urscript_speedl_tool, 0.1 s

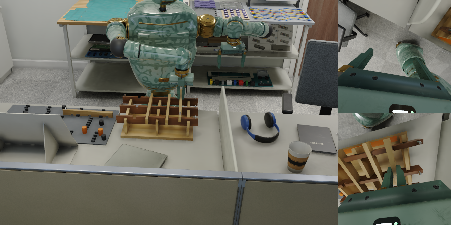R 66 865 1559, 0 100 1, 100 0 -6, 11. L 324 773 1733, 0 100 0, -99 0 -13, 110. Base. Camera 1007, 1 52 85, 100 -1 0

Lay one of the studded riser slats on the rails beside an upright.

speedl(in_tool([0.010, 0.002, 0.051, 0.00, 0.00, 0.00]), a=5) # right
rq_move(255) # right
speedl(in_tool([0.000, 0.000, 0.000, 0.00, 0.00, 0.00]), a=5) # left
rq_move(0) # left
set_base([0.000, 0.000, 0.00])
